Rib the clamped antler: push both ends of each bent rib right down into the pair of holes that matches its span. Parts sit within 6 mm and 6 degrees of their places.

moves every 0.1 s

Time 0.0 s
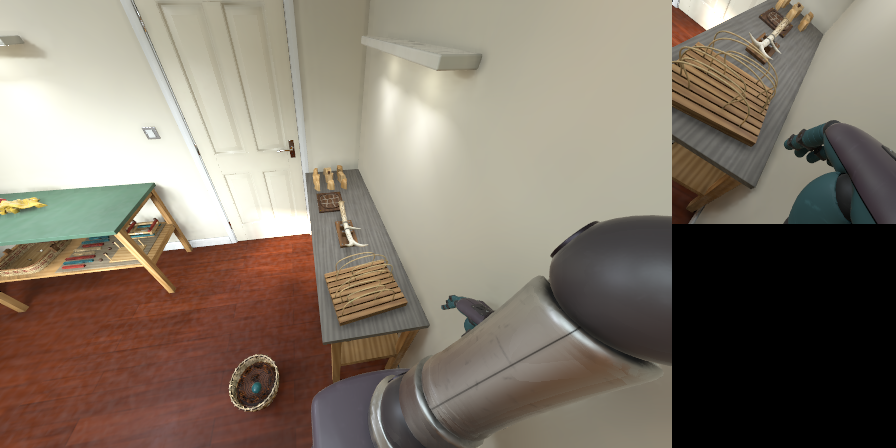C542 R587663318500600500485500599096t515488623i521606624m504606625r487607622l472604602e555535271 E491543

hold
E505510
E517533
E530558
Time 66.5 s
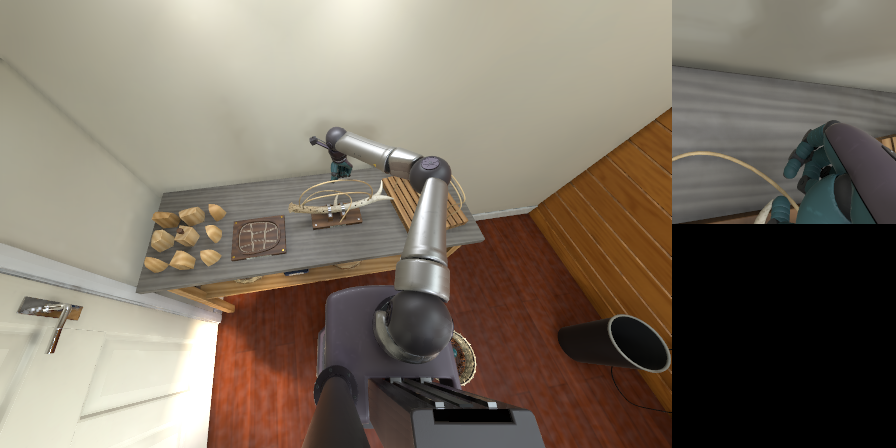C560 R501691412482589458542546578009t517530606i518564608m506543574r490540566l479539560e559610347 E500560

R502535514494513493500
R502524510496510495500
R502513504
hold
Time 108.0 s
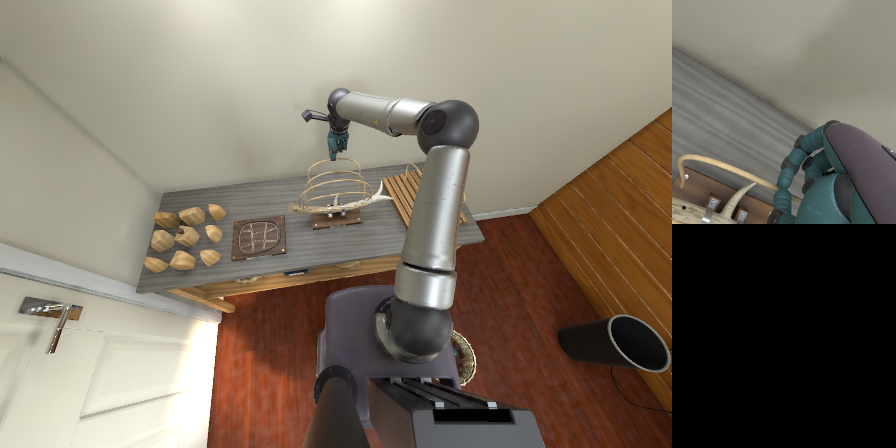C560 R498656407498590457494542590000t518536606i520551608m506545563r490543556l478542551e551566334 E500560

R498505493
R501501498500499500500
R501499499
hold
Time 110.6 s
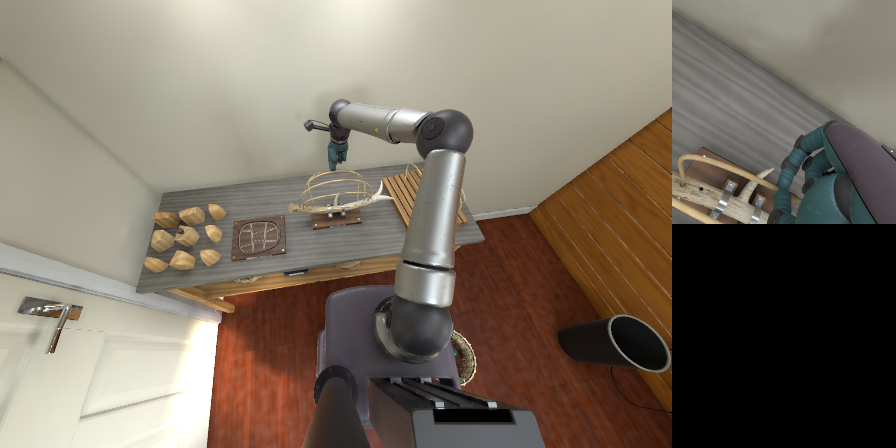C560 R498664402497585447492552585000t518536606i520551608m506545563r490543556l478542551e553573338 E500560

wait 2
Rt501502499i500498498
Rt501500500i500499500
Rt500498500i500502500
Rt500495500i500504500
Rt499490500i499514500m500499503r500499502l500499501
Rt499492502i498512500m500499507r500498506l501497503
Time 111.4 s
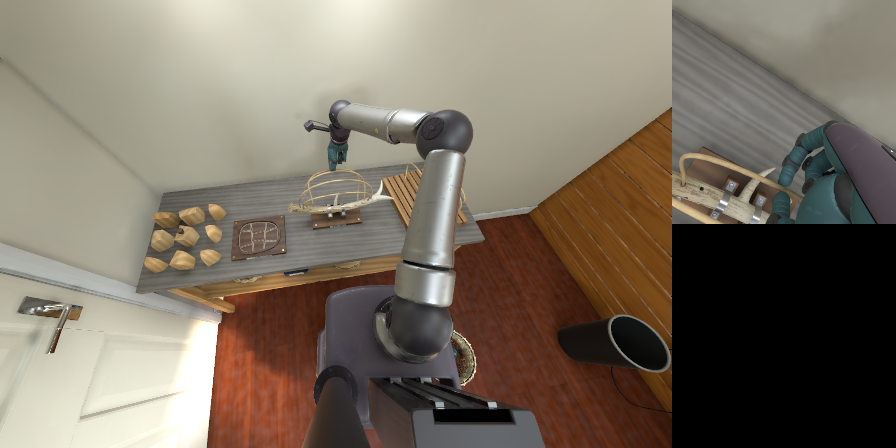C560 R498664402497585447492552585004t518531606i520556608m506545563r490543556l478542551e553573338 E500560

Rt500498500i498508500m500498507r500499504l500499504
Rt500502500m500500506r500497504l501498504
R503494501i499500500m500500505r500499505l500499506
R506485506501502500500
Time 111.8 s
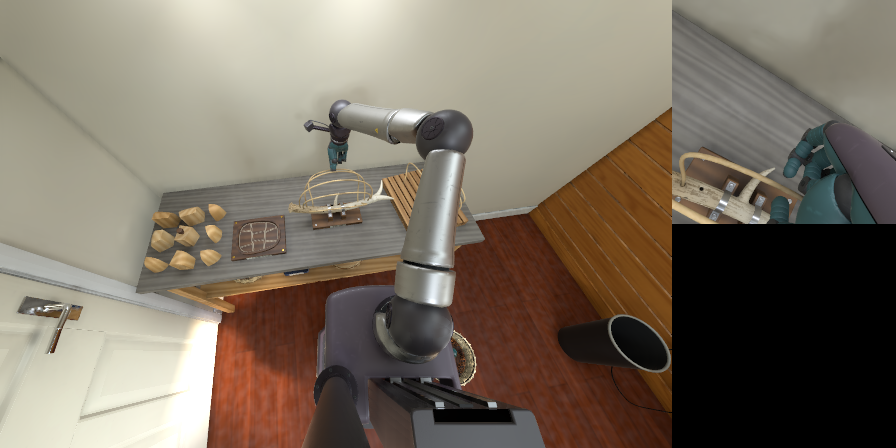C560 R498664402497585447492552585009t518530606i518564608m506543572r490539562l479539556e553573338 E500560

R516477510503506500500
R532474512505511499500m500500501r500500502
R545475511506515498500
R551479509507518498500r500500501e518476480
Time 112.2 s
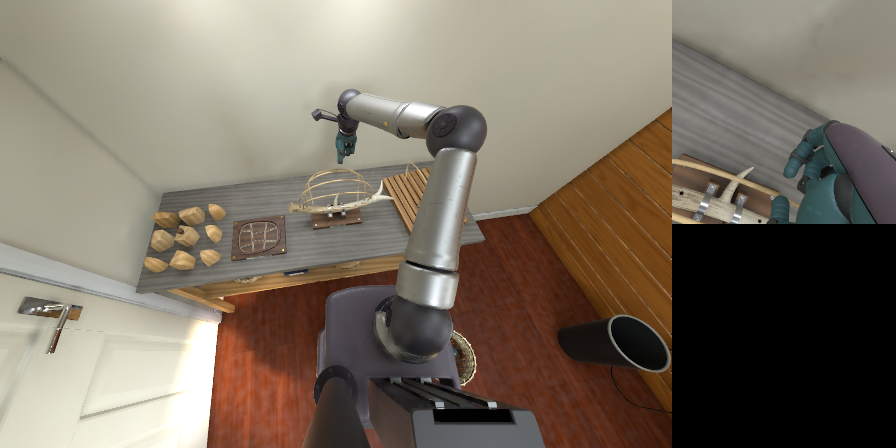C560 R507656406493587452502548588008t518530606i518564608m506543574r490540566l478539559e557568334 E500560

R551484506508520498500
R549488504509520498500
R547491502509520497500
R545494501508520497500
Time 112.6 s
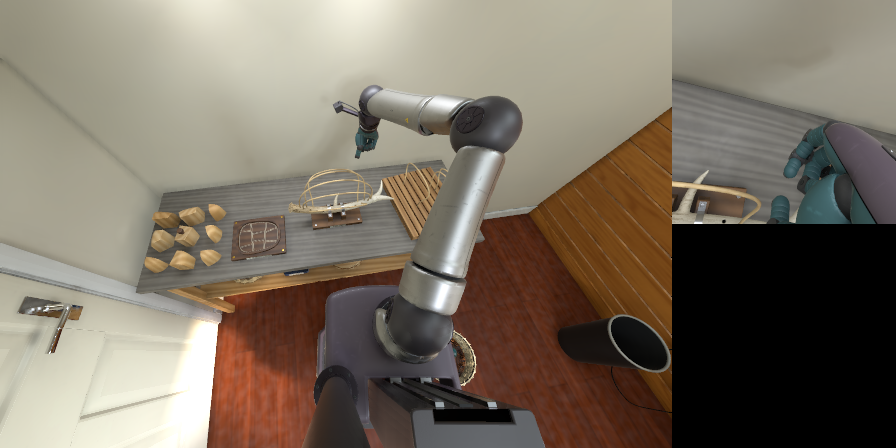C560 R524651409485592464524539589008t518530606i518564608m506543574r490540566l478539559e562560327 E500560

R544496500508520498500
R543498500508520498500
R543499499508520498500e500485485
R542501498508520497500
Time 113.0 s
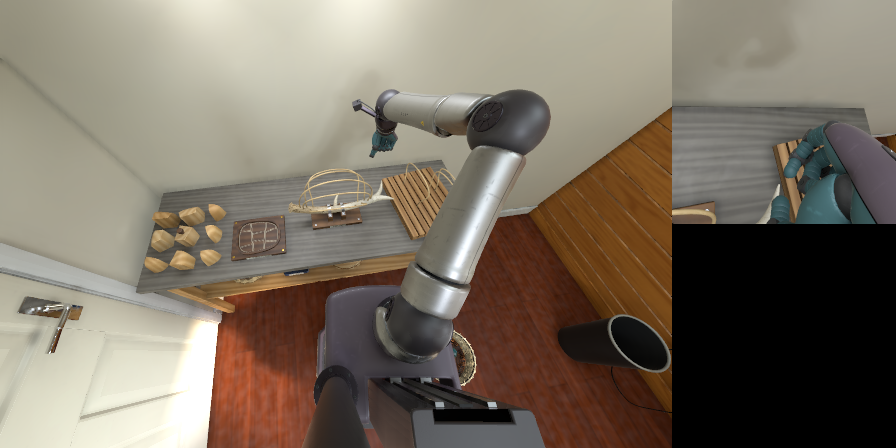C560 R539651410480595477547530583008t518530606i518564608m506543574r490540566l478539559e564554321 E500560

R541502498508519497500
R541503497509519497500
R541505497509520498500
R541506497508520498500
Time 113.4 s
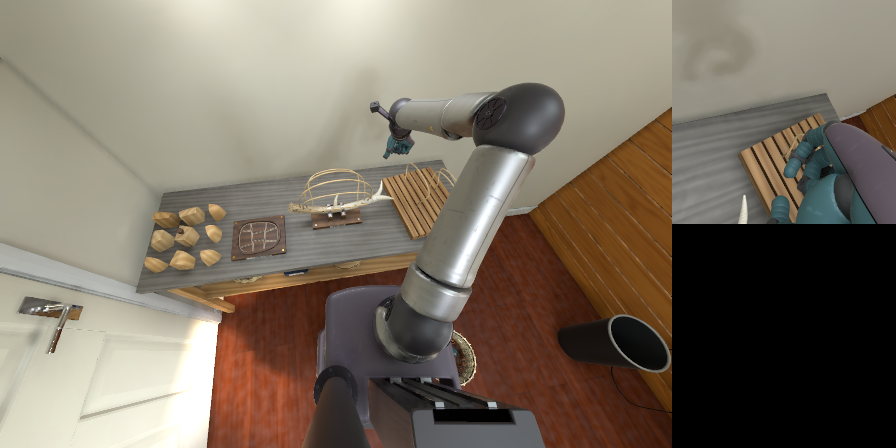C560 R553652410479597492566520572008t518530606i518564608m506543574r490540566l478539559e563550317 E500560

R541509497508520498500
R542511496508520497500
R543513496508520497500e489500504
R544516496508520497500
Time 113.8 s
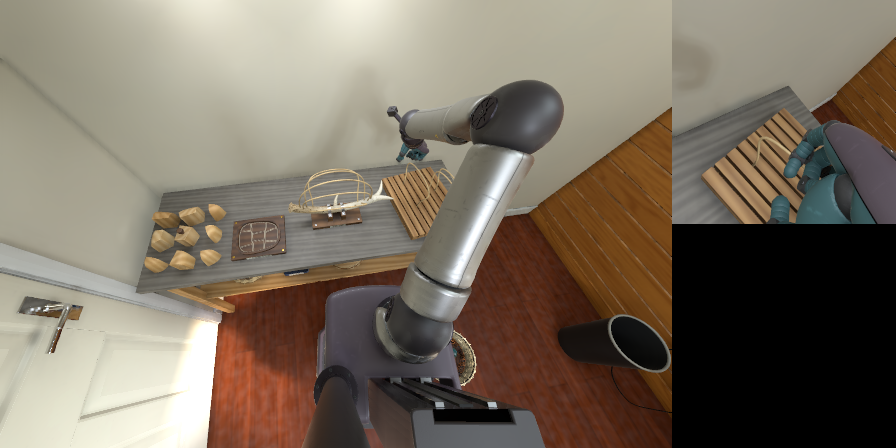C560 R568656410482598507582512555008t518530606i518564608m506543574r490540566l478539559e561550317 E500560

R544520496508519498500
R545524496508519498500
R540525496507516498500
R532523496506513498500
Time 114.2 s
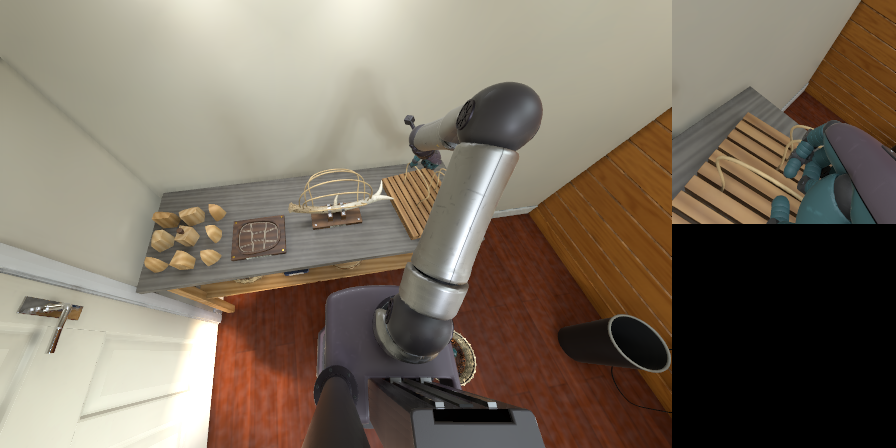C560 R584664409487597519593506536008t518530606i518564608m506543574r490540566l478539559e558553321 E500560

R520516497504508498500
R511508498
hold
R501500499500500500500
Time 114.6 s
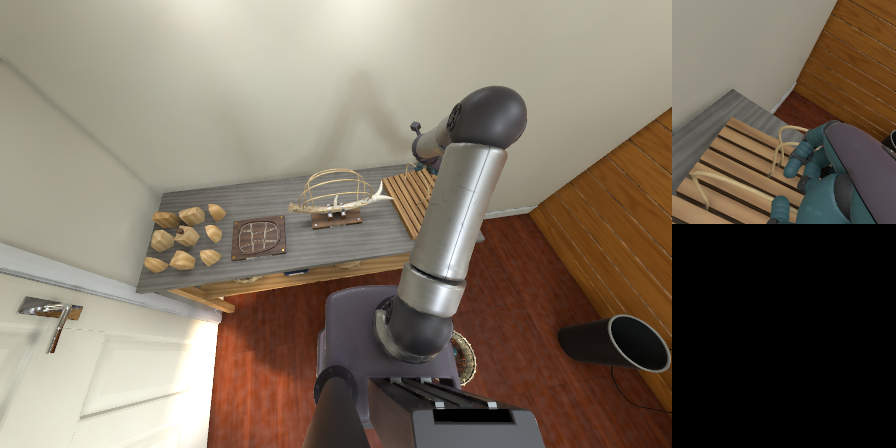C560 R589668409490597524596503529008t518530606i518564608m506543574r490540566l478539559e557555324 E500560

R500499499
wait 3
R498508500
R496517500
R495523500501500501500
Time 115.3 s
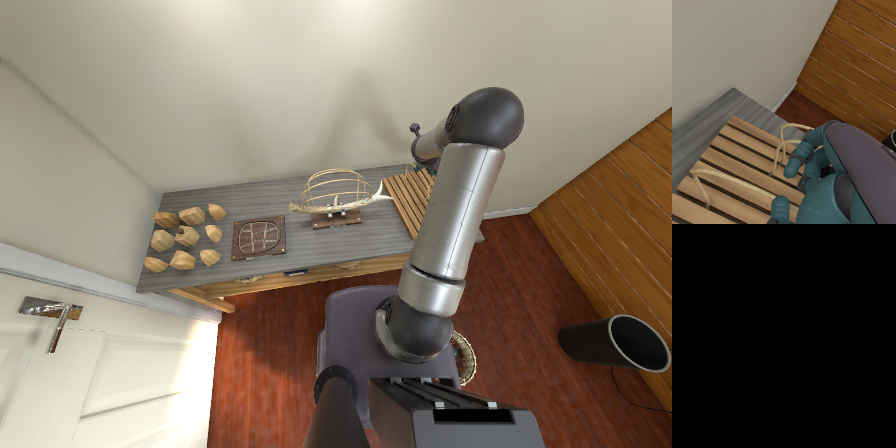C560 R589671409490597523595503530008t518530606i518564608m506543574r490540566l478539559e557557326 E500560

R496521499e490512513
R498514498e492508509
R498506498500500500500
hold
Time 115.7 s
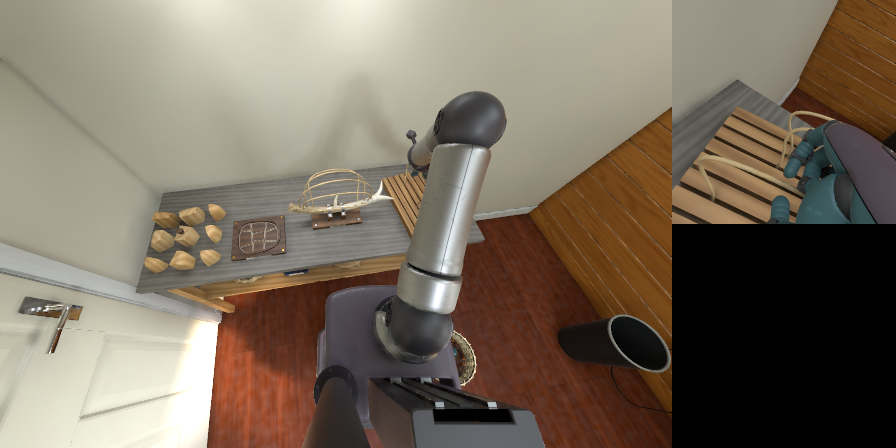C560 R588677409489596524595504530008t518530606i518564608m506543574r490540566l478539559e555560329 E500560

hold
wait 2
Rt500505500i500495500
hold
Ri501495500
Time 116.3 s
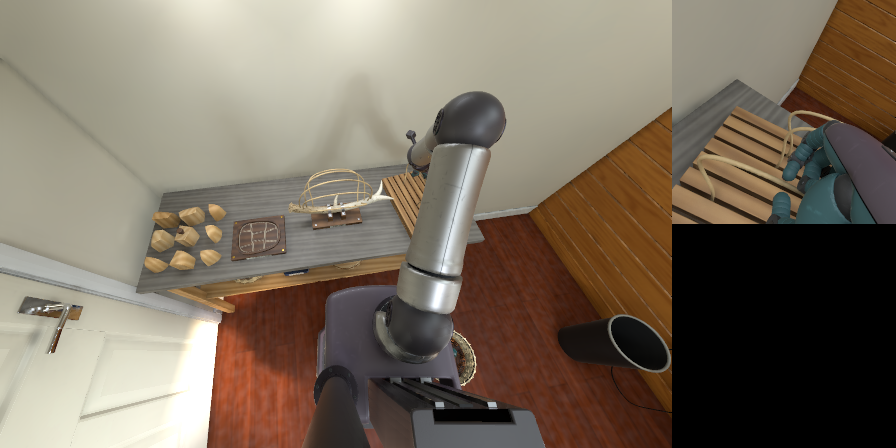C560 R587677409489596524595504530003t518534606i518560608m506543574r490540566l478539559e554560329 E500560

Ri501495500
Rt500501500i501495500
Rt500501500i500495500
Rt500502500i500495500
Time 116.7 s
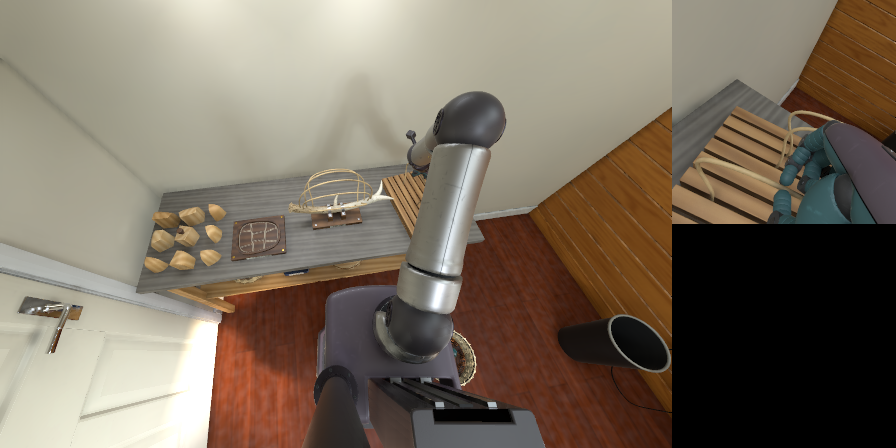C560 R587677409489596524595504530000t518536607i519555608m506543574r490540566l478539559e554560329 E500560

Rt500503500i500495500
Rt500503500
Rt500499499i500499499
Rt500501498i500497498m500500499r500500499l501500499
Rt501503497i501496497m500500497r500500497l501500497
R500499499
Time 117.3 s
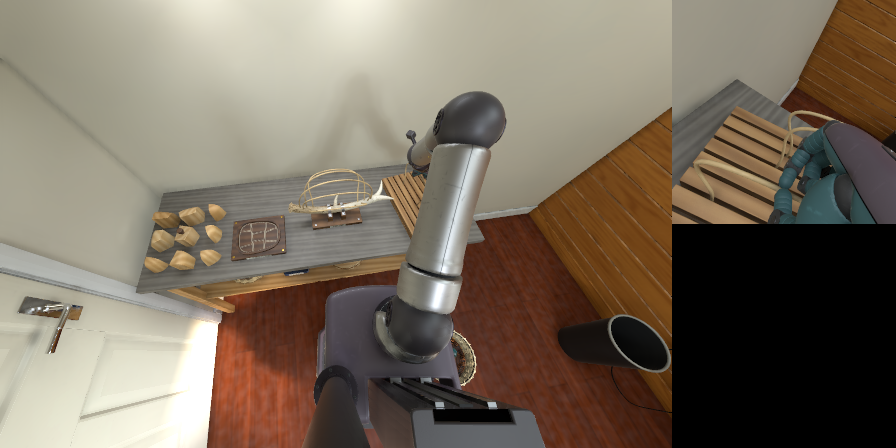C560 R587677409489596524595504530000t518537606i519552608m506543573r490540565l479539558e555560329 E500560

R501492499t501504498m500500497r500500497
R501483499t500505498i501496498m500500497r500500497l501500498
R501476499t500504499m500500497r500500497l501501498
R501474499t500502500i500498499m500500497r500500497l500501498
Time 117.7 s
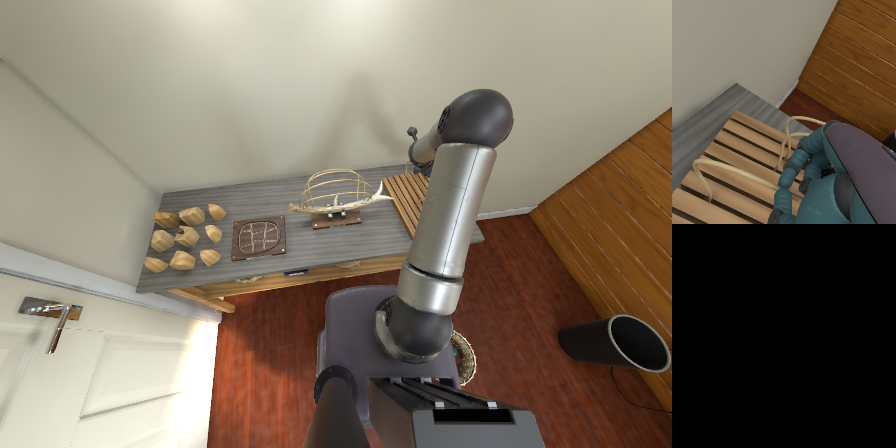C560 R588672409489596524595504530000t518537606i520552608m506543569r490540561l479539555e556557326 E500560

R501475499m500501498r500501498
R501478499
R501486499r499502500
R500493499
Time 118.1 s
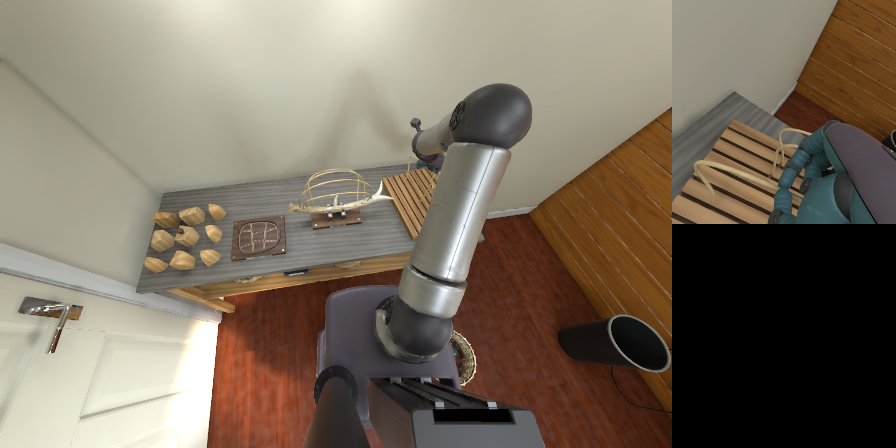C560 R588665409489596524596504529000t518537606i519552608m507544567r490541559l479540554e557553322 E500560

hold
R500499499
Rm500500501r500500501l500500501
R499498499
R492490500499497501500
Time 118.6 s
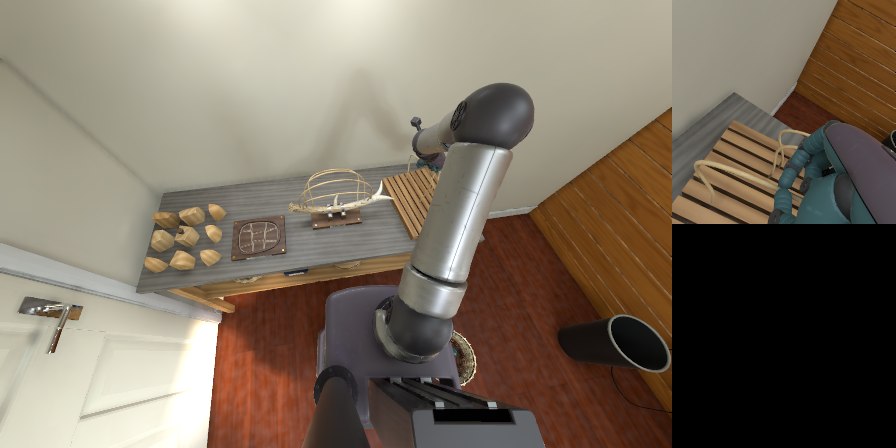C560 R588664409489596524595504530000t518537606i519552608m507544567r490542560l478540555e557553322 E500560

R482480502497494502500
R471469505495490503500
R463462509493486504500
R457461512491483505500
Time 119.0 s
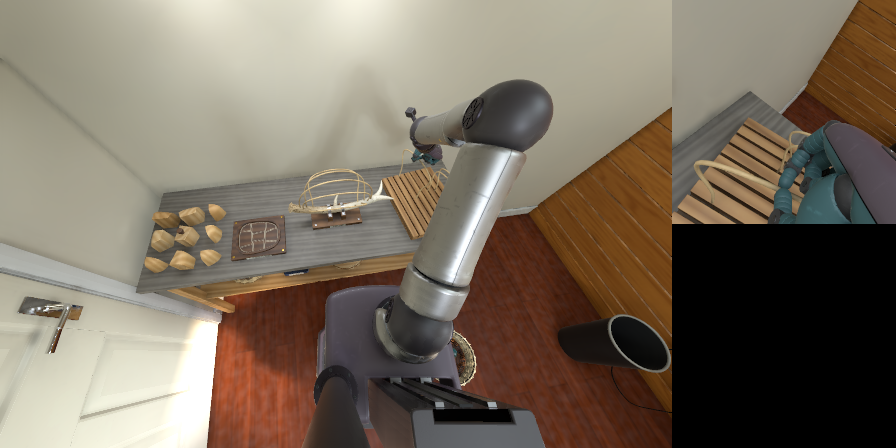C560 R579655411484597518592508539000t518537606i519552608m507544567r490542561l478540555e560550318 E500560

R454463514490481506500
R454469515490481506500e508505502
R454474517490480507500t501503498i501497498r500500499l501500499e506510508
R454480517490480507500i501496498m500500499r500500498
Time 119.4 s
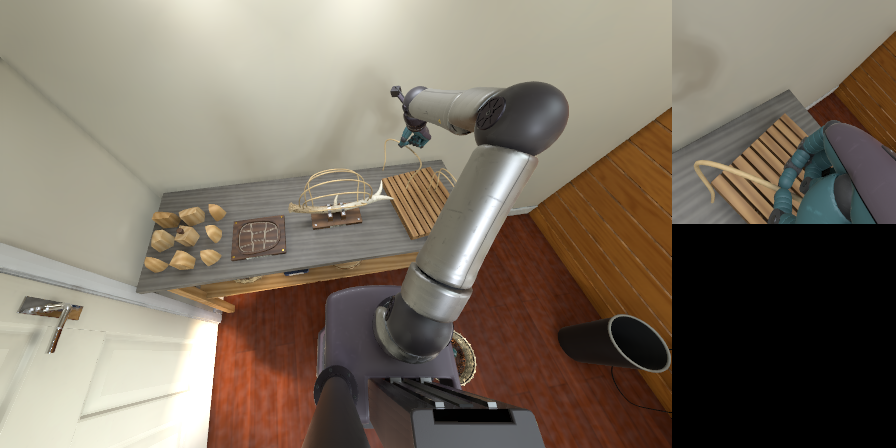C560 R563644416475597501580520557000t518537606i519552608m507544567r490541561l478540555e563550317 E500560

R454484518490480507500t501504498m500500498l500501498
R455489517490481506500i500495497m500500497r500501497l500501498
R455493517491481506500l500501498
R454498515491481506500t500505498i501495497m500501498r500501498l500501498
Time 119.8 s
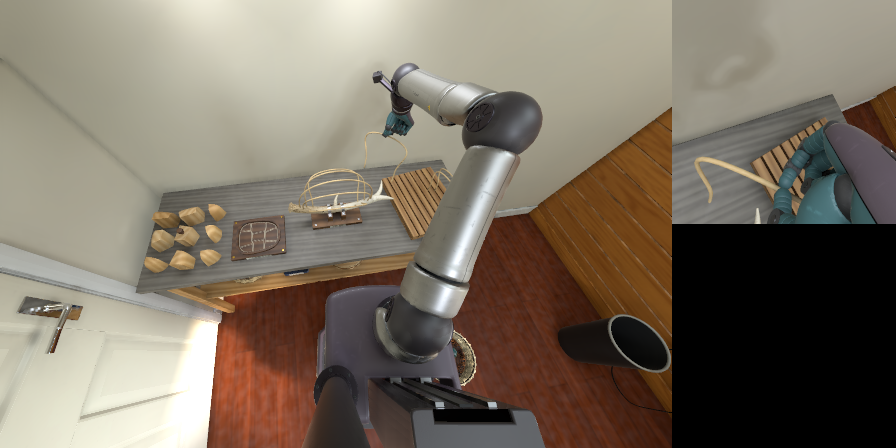C560 R546639421470594483563533571000t518537606i519551608m507544565r490542558l478541552e563558325 E500560

R453501513491481507500t500504498i501496497
R452506509490481507500t500505498i501495497
R453510506490480506500t500504498i501496497
R454517501490480506500t500503499i500497498m500499501r500500501l501499501
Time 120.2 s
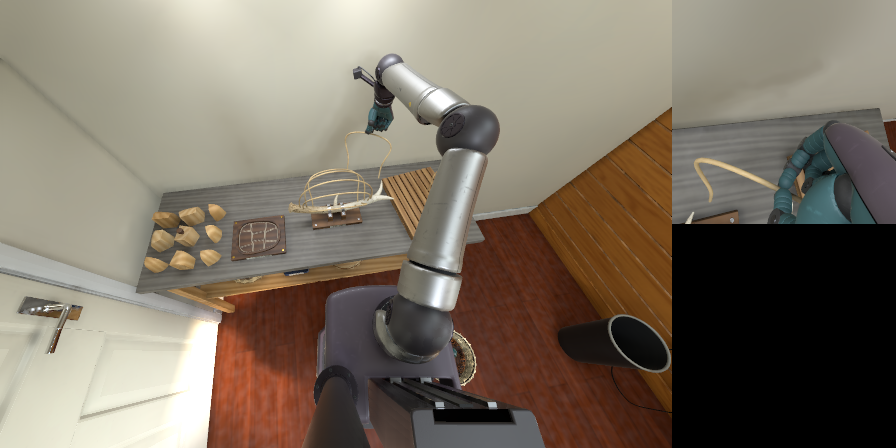C560 R529641425469588464542546578000t518537606i519552608m507545564r490543557l478542551e559570335 E500560

R457523497491481506500m500499502r500499502l501499502
R461531493491481506500m500499503r500499503e484541522
R465538490491481506500l500499502e486545521
R467546489490481506500e483551519
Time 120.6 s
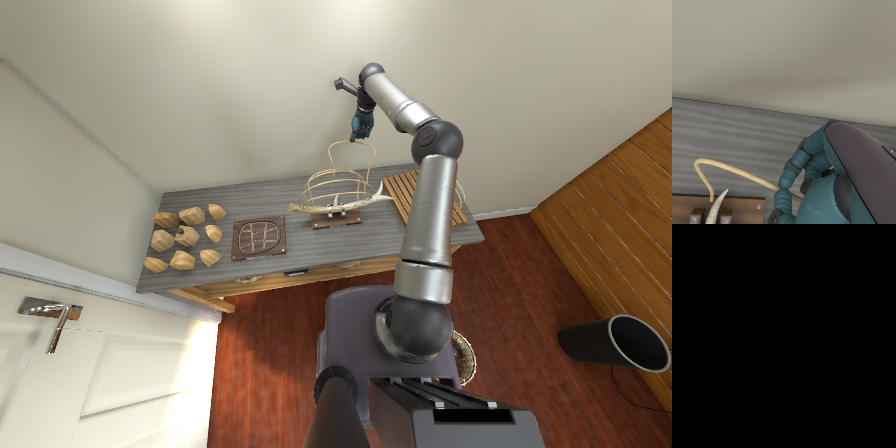C560 R515650423474581447519558579000t518537606i519552608m507544566r490542559l479541553e553583343 E500560

R468548488490482507500
R464542485491483506500
R462531482492484505500
R465515482494488504500
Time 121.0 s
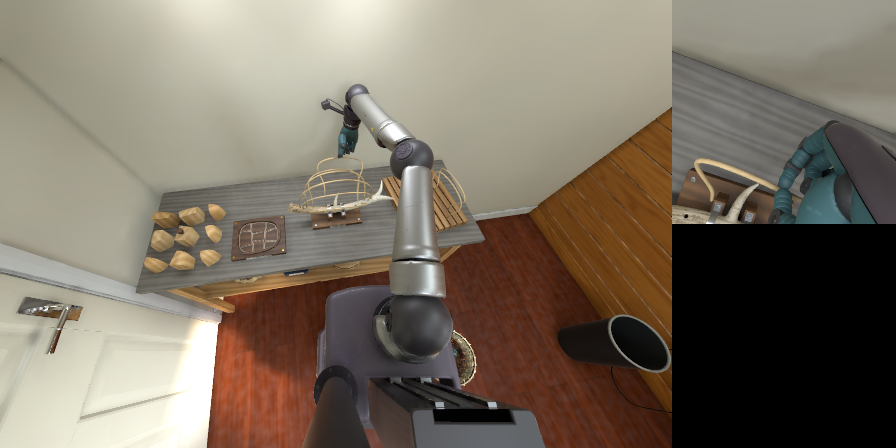C560 R503665418481572433498567574000t518537606i519552608m507544567r490542560l478540554e545599347 E500560

R473502484496492503500
R485496490
R494496494500498501500
hold
